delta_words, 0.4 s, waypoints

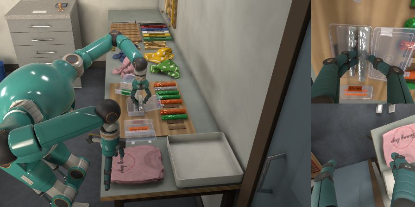R -127 712 679, 0 100 0, 14 0 99, 126, tips 0 -75 146, 12 74 147, -12 74 147. L -67 875 1346, 0 100 2, 99 0 12, 25, tips 0 21 145, 12 -20 146, -12 -21 146. Base. Camera 933, 1 55 83, 100 -2 0

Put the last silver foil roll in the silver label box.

R right 0 L away 1 open 7t500504500i500497500m500496500
